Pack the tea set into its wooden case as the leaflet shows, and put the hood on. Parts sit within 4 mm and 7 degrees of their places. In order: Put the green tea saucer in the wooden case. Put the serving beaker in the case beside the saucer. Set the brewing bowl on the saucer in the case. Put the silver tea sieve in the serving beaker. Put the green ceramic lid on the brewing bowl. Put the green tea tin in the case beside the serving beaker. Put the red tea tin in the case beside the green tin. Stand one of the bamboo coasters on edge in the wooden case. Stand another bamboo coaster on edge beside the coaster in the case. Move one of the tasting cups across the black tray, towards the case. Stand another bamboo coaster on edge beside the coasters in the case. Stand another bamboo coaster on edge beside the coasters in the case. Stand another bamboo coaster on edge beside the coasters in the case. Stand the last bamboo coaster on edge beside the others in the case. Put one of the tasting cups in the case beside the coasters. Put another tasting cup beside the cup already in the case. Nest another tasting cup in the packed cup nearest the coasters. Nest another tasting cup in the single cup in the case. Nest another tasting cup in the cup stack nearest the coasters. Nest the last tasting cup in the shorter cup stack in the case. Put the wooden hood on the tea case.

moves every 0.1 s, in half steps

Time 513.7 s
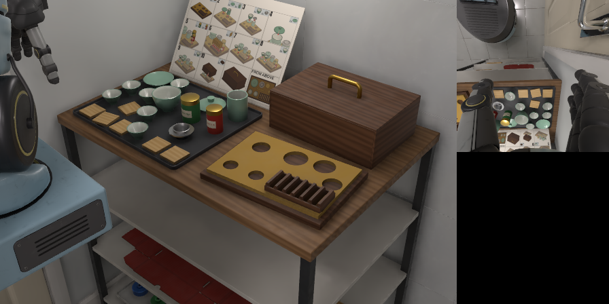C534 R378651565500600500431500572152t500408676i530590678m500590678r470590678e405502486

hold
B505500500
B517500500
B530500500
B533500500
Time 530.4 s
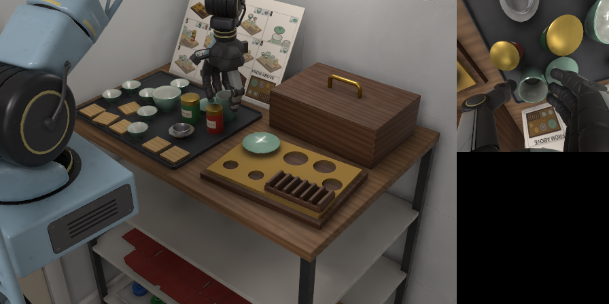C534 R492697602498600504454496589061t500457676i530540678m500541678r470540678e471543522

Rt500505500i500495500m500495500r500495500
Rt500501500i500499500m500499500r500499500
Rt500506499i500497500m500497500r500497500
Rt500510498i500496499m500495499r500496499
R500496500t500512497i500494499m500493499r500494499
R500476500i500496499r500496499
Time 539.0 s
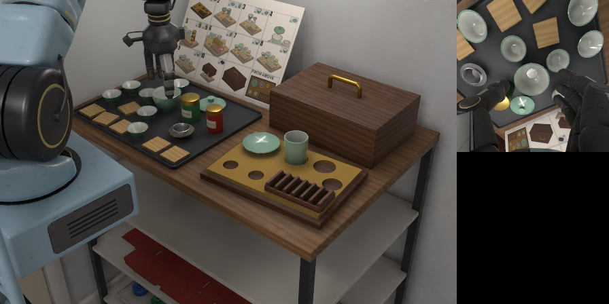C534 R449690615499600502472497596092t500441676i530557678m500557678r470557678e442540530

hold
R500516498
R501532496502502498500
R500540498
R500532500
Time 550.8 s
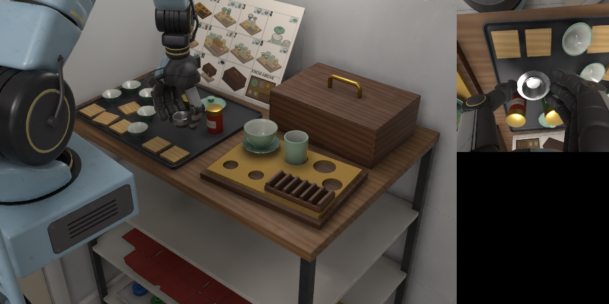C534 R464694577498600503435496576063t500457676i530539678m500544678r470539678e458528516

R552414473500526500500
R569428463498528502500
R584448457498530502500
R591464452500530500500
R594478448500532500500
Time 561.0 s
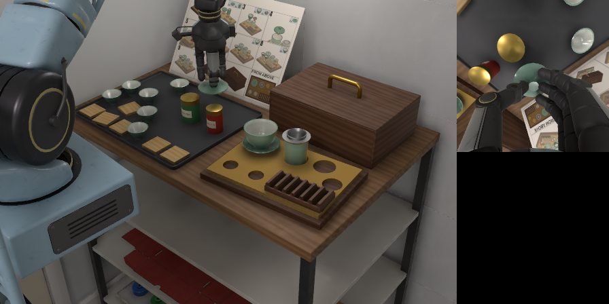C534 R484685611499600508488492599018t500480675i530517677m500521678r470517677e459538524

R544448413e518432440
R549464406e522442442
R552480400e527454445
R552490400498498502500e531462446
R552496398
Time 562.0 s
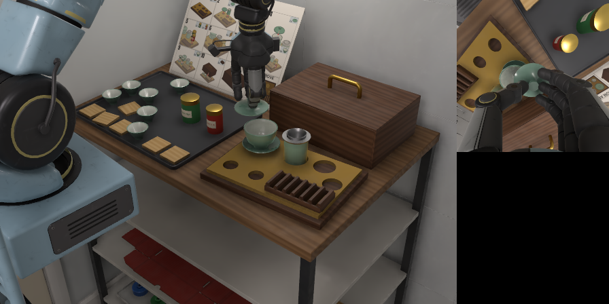C534 R510676562499600508486492599018t500480675i530517677m500521678r470517677e474516494

R527520445500498500500
R516528472
R505522491498500500500m500495498
R500508498
hold
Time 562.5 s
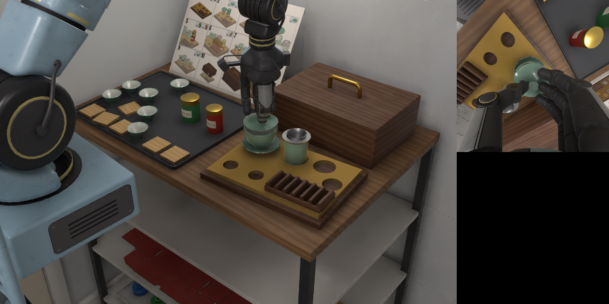C534 R514681554498600507485493599018t500480675i530517677m500521678r470517677e479517492

hold
R503506496
R503514494
R501518494
R500516498
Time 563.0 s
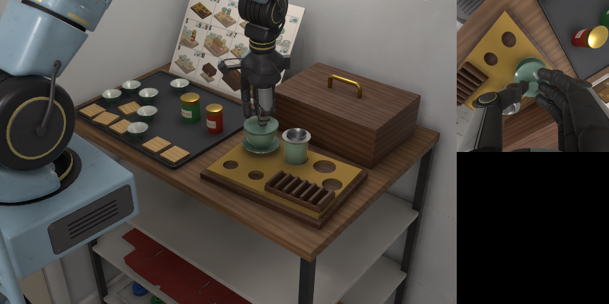C534 R515683553499600507485493599018t500480675i530517677m500521678r470517677e480518493

hold
R500502500
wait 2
Rt500503499m500496499
Rt500501500m500499500
Rt500499500m500501500
Ri500501500r500501500
Rt500499500i500502500m500501500r500502500
Rt500498500m500501500
Ri500502500m500501500r500502500
Rt500498500
Rt500498500
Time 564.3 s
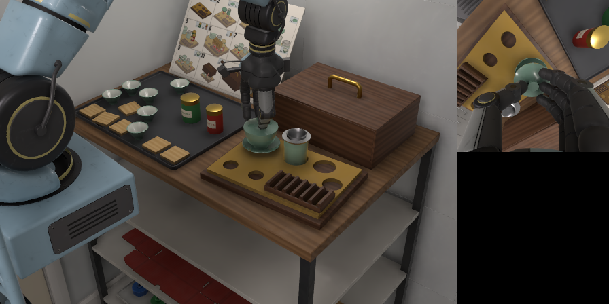C534 R514684553499600507485493599022t500478675i530519677m500523678r470519677e480519493

hold
R500498500
R500488498
R500478498i500501500r500502500
R500476500t500499501i500503501r500503501
R500480500r500503501
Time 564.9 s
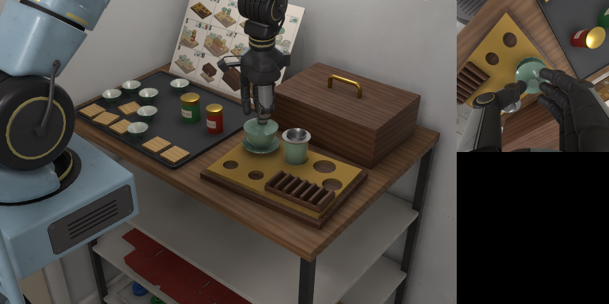C534 R514680553499600507485493599024t500476675i530521677m500523678r470521677e479517492

Rt500499501i500503501
hold
Rt500499500r500501500
hold
R498498502t500498500i500502500m500502500r500502500
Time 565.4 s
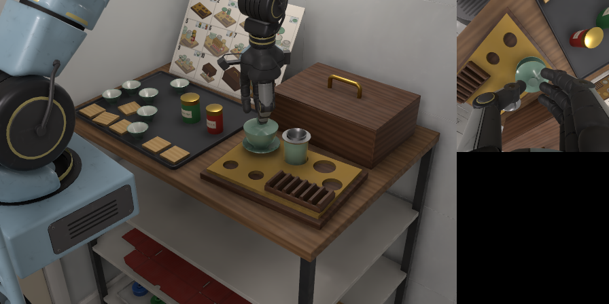C534 R514680553499600507485493599026t500474676i530523678m500523678r470523678e478516491

R486490514500504500500t500495500i500505500m500505500r500506500
R472482531500512500500t500492500i500509500m500508500r500509500
R451484552500518500500t500489500i500511500m500511500r500511500
R435490566498524500500t500488500i500511500m500512500r500511500
R426496575498528500500t500488500i500511500m500511500r500511500
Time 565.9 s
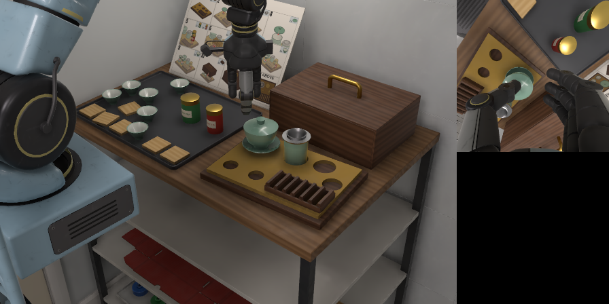C534 R503677564500600507500493600051t500462676i530536678m500536678r470536678e470515497

R425498577498530500500
R428500575498530500500
R428500573498530500500m500502500
R426500575500530500500e429518549
R426500575500530500500e429520549
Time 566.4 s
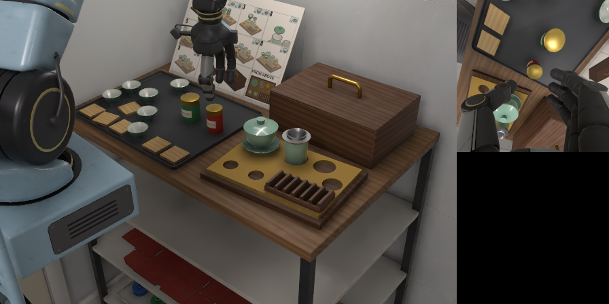C534 R486676582501600505525495597062t500456676i530542678m500542678r470542678e452519510

R426502575500530500500
R430508573500528500500
R440524561500524500500
R453538548500520500500
R474544529500514500500
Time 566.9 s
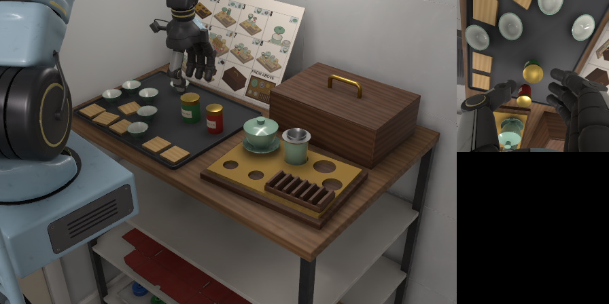C534 R468682600502600503548496587063t500456676i530542678m500542678r470542678e438528522

R490538511500508500500
R500522500
hold
hold
hold
hold
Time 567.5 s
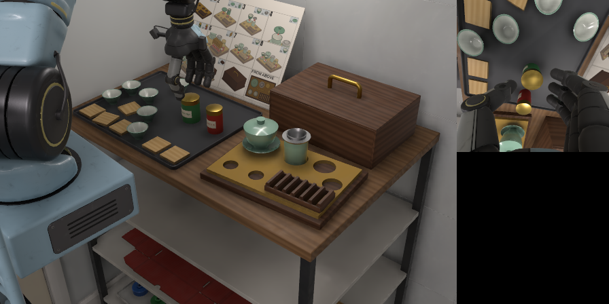C534 R467686600502600503550496586063t500456676i530542678m500542678r470542678e437531525

R500512500
R500526500
R500536500
R500536500
R500530498
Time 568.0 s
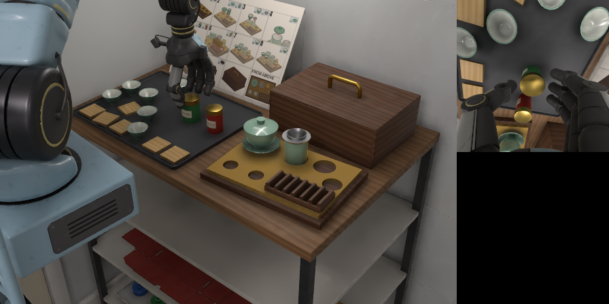C534 R467694600502600503550496586063t500456676i530542678m500542678r470542678e438535528

R500524500
R500514500
hold
hold
hold
Rt500502500i500499500m500498500r500499500
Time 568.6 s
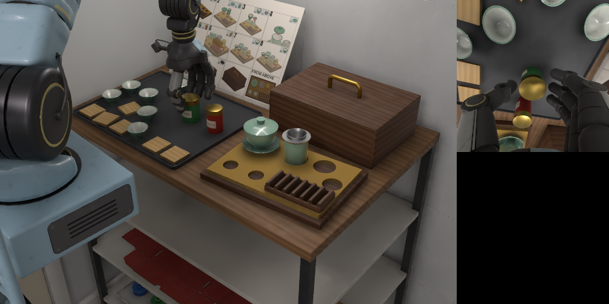C534 R467696600502600503550496586063t500456676i530542678m500542678r470542678e439537529

Rt500505500i500495500m500495500r500495500
Rt500509500i500492500m500491500r500492500
Rt500505500i500495500m500495500r500490500
Rt500505500i500495500m500495500r500496500
Rt500501500i500495500m500499500r500496500
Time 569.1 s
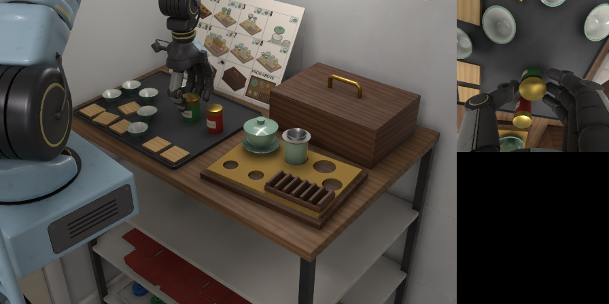C534 R467696600502600503550496586050t500462676i530535678m500535678r470533678e439537529

Rt500504499i500499500m500497499r500501500
Rt500508498i500498500m500495499r500498500
R500496500t500512497i500497499m500493498r500496499
R500476498
R503450496t500511498i500496499m500490498r500496499
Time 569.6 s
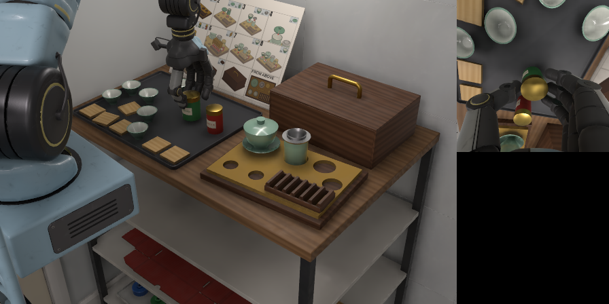C534 R467693600502600503550496586047t500467675i530530677m500537678r470529677e438536528

R509422491t500509498m500488498r500497500
R520406483500498502500m500487498
R536406469500498502500i500498500
R552416456500498500500t500507499i500499500m500488498
R566432446500498500500t500506499m500489498
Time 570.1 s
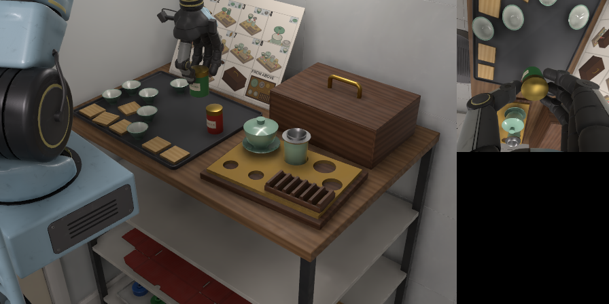C534 R476671593502600504549495587047t500467675i530528677m500537679r470527677e441521516

R572444441498496500500t500505499i500501500m500490498r500501500
R579460434t500505499e532468456
R580470432498498500500t500504499i500502500m500491498r500502500e534474458
R582480428500498502500e539480461
R584486430500496500500m500490498e543482463
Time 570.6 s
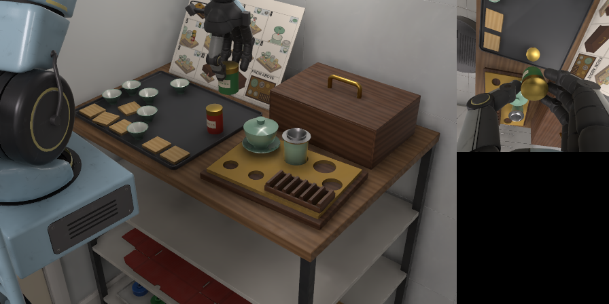C534 R497662576501600504547496588047t500466675i530529677m500537678r470528677e450513504

R584494428t500505499m500489498e545488466
R584496430498496500500t500506499i500499500r500499500e545492468
R584498428t500507499m500489498e545494468
R584498428500498500500e547496468
R584500428500498500500e545498468
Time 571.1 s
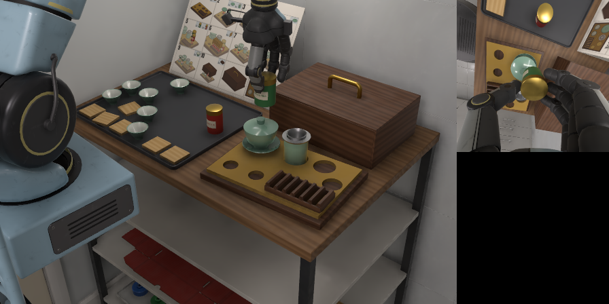C534 R519661558501600504544496590047t500466676i530529677m500536678r470528677e462510495

R584500428500496500500t500506498m500491498e544500470
R584502428e546502470
R584506428498498500500t500505499i500501501m500492499r500501501
R582518430498498498500m500491498r500501500
R577532436500496498500m500490498
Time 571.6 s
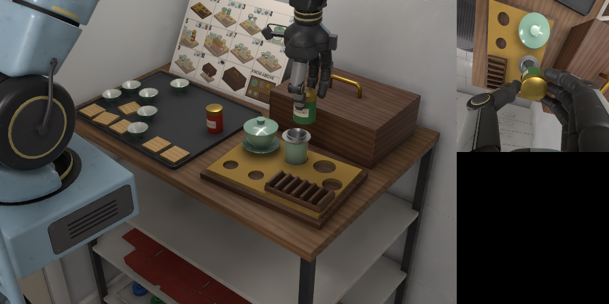C534 R541664540501600504541496591047t500466676i530530678m500536678r470528677e475512487

R568552442
R557570451500498500500
R536584470
R516584488
R502570498
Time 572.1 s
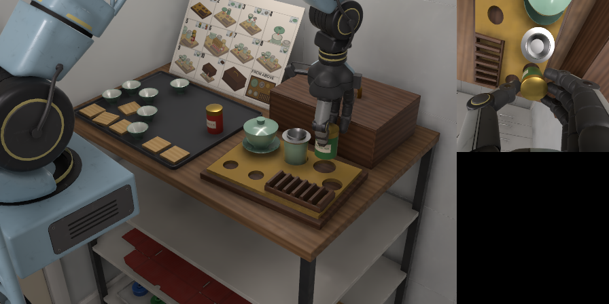C534 R552684532501600504540496592047t500465676i530530678m500536678r470528677e490522488

R500550500
R500526500
hold
hold
hold
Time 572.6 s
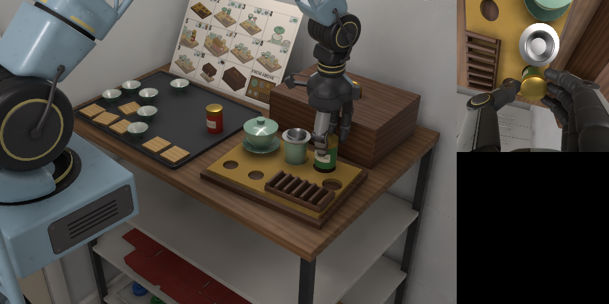C534 R552688532501600504540496592047t500465676i530530678m500536678r470528677e493526490

R499508496502498498500
R497516494
R497520494502500500500
R498520500
hold
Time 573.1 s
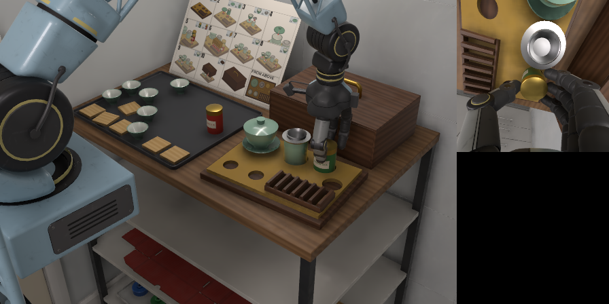C534 R551692531501600505540495592047t500465676i530530678m500536678r470528677e495528489

R500504500
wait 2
Rt500504499m500493499
Rt500501500m500498500
Rt500499500m500501500
Ri500501500r500501500
Rt500499500i500502500m500501500r500502500
Rt500499500m500501500
Rt500497500i500504500m500503500r500504500
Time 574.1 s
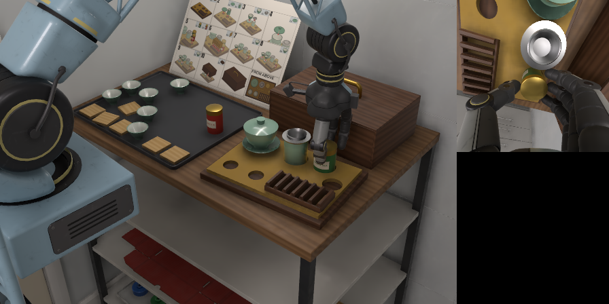C534 R551693531501600505540495592051t500464676i530531678m500538679r470530677e495528489

Rt500493500i500508500m500506500r500509500
Rt500494500i500508500m500504500r500509501
Rt500496500
Rm500499500
Rm500498499
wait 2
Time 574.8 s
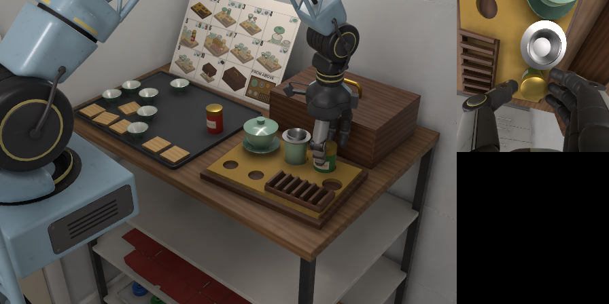C534 R551693531501600505540495592059t500458676i530540678m500540678r470539678e495528489

R498496498
R498480498
R500466498
R500464498
R500472500
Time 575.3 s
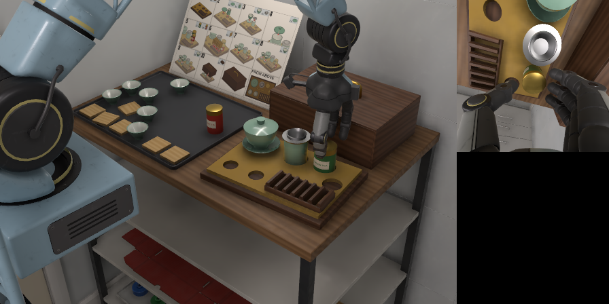C534 R551687530502600505540494592059t500458676i530540678m500540678r470539678e493525488

R500484500
hold
hold
hold
R491480507500506500500t500501500
R478462517500512500500t500504499i500498500m500499500r500498500
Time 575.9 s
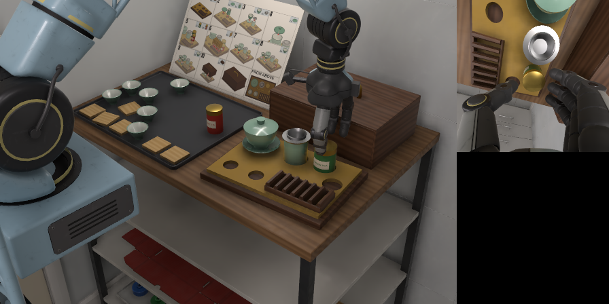C534 R551684531501600505541495591059t500458676i530540678m500540678r470539678e491523487

R455458538500518500500t500502500i500499500r500499500
R434472554500524500500t500502500r500499500
R425486565498528500500t500500501i500499500m500498500
R421494566498530500500e428496557
R418498568500532500500t500499500e428500557
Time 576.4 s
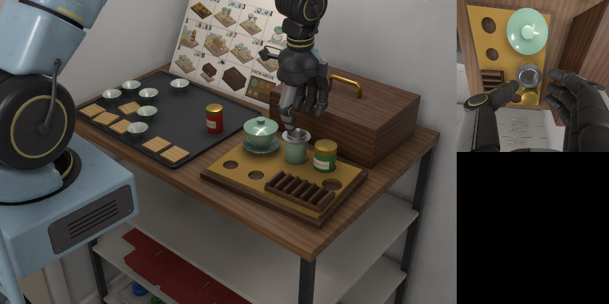C534 R534678544503600504560495580055t500460676i530538678m500539678r470538678e475518496

R420500568500532500500
R421500566500532500500
R421500566500532500500
R420500568500532502500
R420500568500534502500
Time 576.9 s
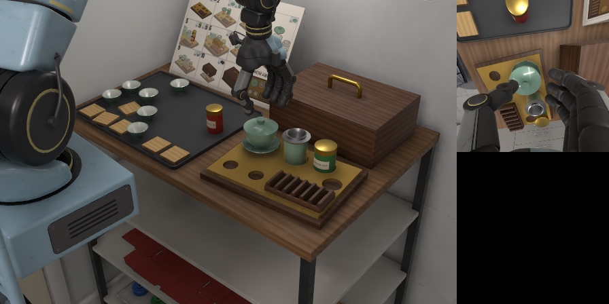C534 R513678561503600503581495559055t500459676i530538678m500538678r470538678e457519508

R423500566500532500500
R421498566500532500500
R421500566500530500500
R423508566500528500500
R432522556500524500500
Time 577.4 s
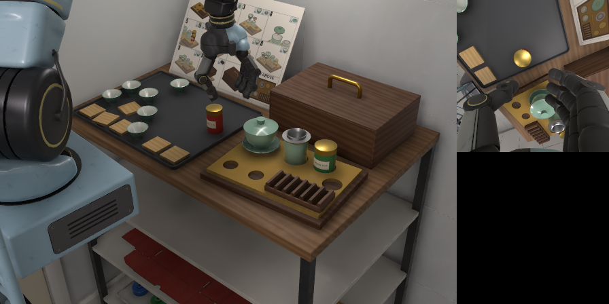C534 R492678578504600502594496533055t500459676i530538678m500538678r470538678e439523518

R446532545500520500500
R468538526500514500500e473534533
R488536513500508500500e489528523
R498522502e500514512
R500508498e504504503
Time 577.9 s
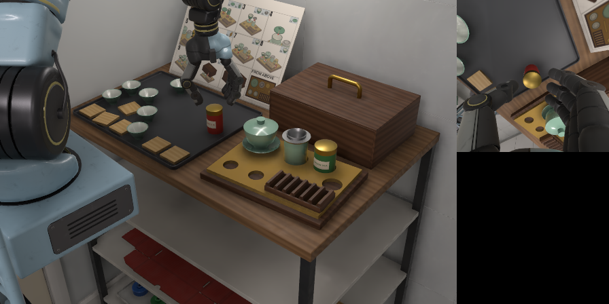C534 R484686585504600500597496522055t500459676i530538678m500538678r470538678e432530525

Re502498498
hold
R502502500
R502514498
R500526498502500500500
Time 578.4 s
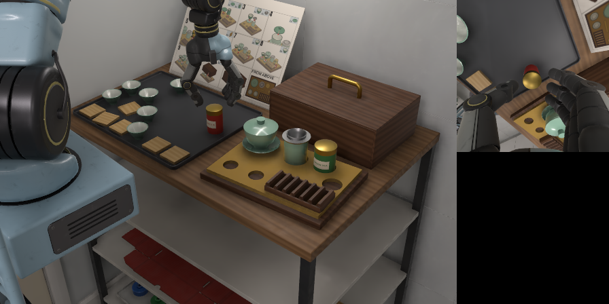C534 R484687585504600501597496522055t500459676i530538678m500538678r470538678e433531525

R500534500
R500534500
R500530500
R500524500
R500512500
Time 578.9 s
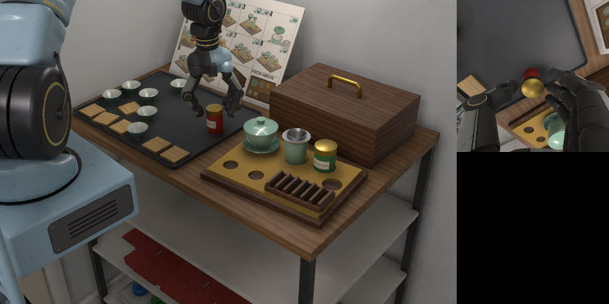C534 R484696585504600501597496522055t500459676i530538678m500538678r470538678e435535528

hold
hold
Rt500502500i500499500m500499500r500498500
Rt500505500i500495500m500495500r500495500
Rt500509500i500492500m500492500r500492500
Rt500507500i500495500m500495500r500499500
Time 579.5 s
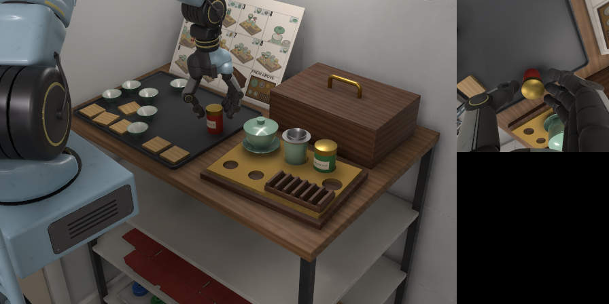C534 R484696585504600502597496522048t500463676i530534678m500534678r470534678e436536528

Rt500504499i500499500m500499500r500498500
Rt500507498i500497499m500497499r500496499
Rt500511497i500495499m500495499r500492499
Rm500494499
R500496498t500509498i500495499m500492499r500495499
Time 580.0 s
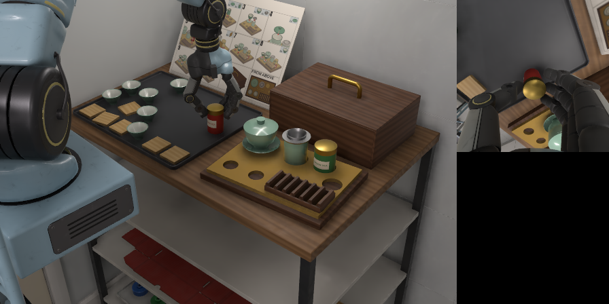C534 R484696585504600502597496522040t500470675i530528677m500533678r470527677e436536528

R502476498t500508498m500490498r500496499
R503452496t500508498i500497500m500488498
R507422491500498500500i500498500
R516408482i500498500
R532406468500498500500t500508498m500487497r500499500
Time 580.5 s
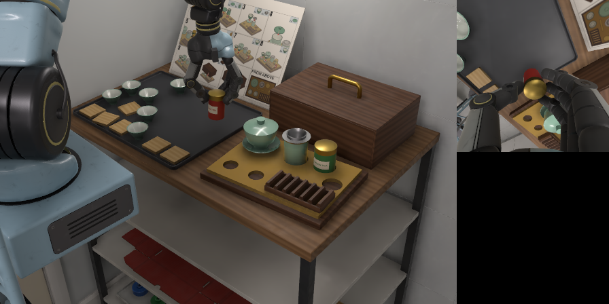C534 R486682583504600502597495523039t500471675i530524677m500534679r470524676e434526521

R544416453
R556430441498496502500e516452452
R565444432t500507498m500488497
R568460426498496500500t500507499
R572470425t500506499
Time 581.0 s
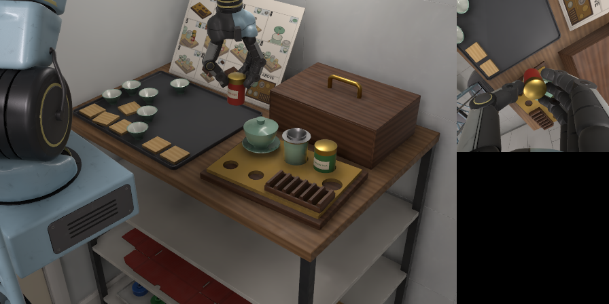C534 R501665568504600502596496526039t500471675i530523676m500534678r470523676e440514508

R573480421500498500500i500501501r500501501
R575486421500496500500m500489498
R575492419t500506498m500490498
R577494421498498500500t500505499m500491498
R575500421498498500500i500501500r500501500
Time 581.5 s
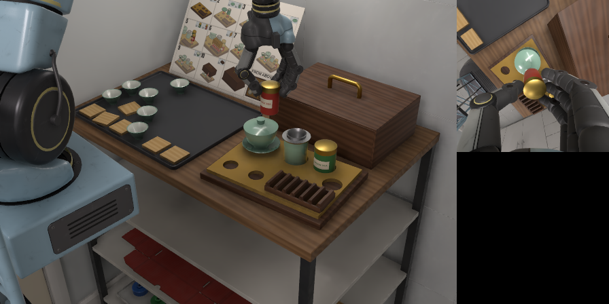C534 R521661547504600502596496528039t500471675i530525677m500533678r470524677e452509499

R575502421498496500500t500504499m500492498
R575506421e550504476
R575512423500498500500t500504499m500491498e551508479
R572524425500496500500e557514481
R570534427e563518484
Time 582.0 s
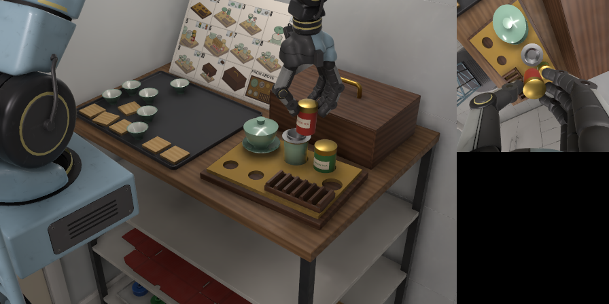C534 R541664528504600502595496531040t500470676i530525677m500533678r470525677e466511493

R563552432e568528489
R554566443500498498500e569536495
R538578459e564544502
R523578475500498498500e556544507
R510566487500498500500e543538510
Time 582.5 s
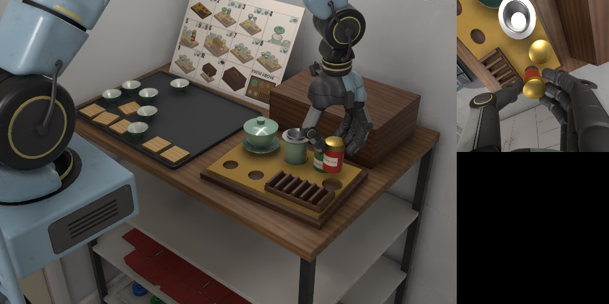C534 R553682515504600502594496533040t500470676i530525677m500533678r470525677e483521492

R504548497
R500524500
R500508498500500498500
hold
R500498500
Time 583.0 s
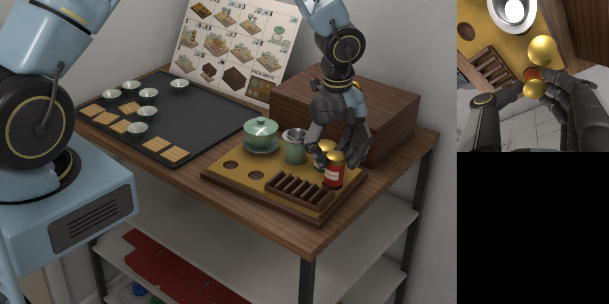C534 R554688514504600502594496534040t500470676i530525677m500533678r470525677e487524494

hold
hold
R496508499503500496500
R494516497505500495500
R494520497
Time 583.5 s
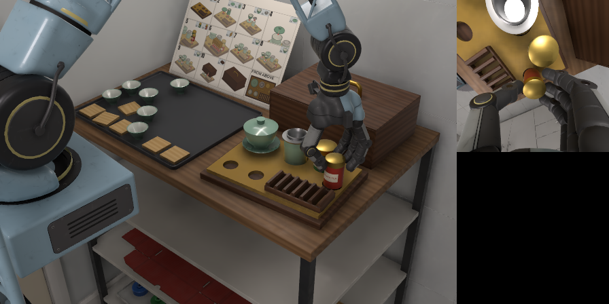C534 R553691514506600504594493534040t500470676i530525677m500533678r470525677e488524493

R496520499
hold
R500504500
hold
hold
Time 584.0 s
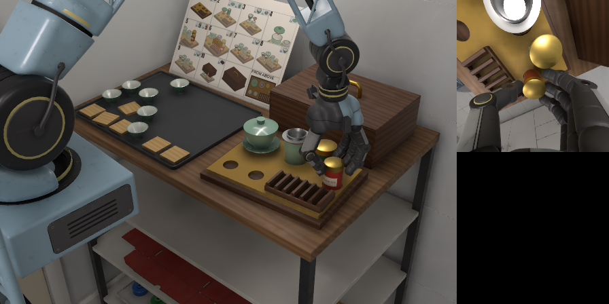C534 R553693514506600504594493534040t500470676i530525677m500533678r470525677e490526493

Rt500504499m500493499
Rt500501500m500498500
Rt500499500m500501500
Ri500501500r500501500
Rt500499500i500502500m500501500r500502500
Rt500499500m500501500
Rt500497500i500504500m500503500r500504500
Rt500493499i500508500m500506499r500508500
Rt500494500m500504500r500508501
Ri500506501m500502500
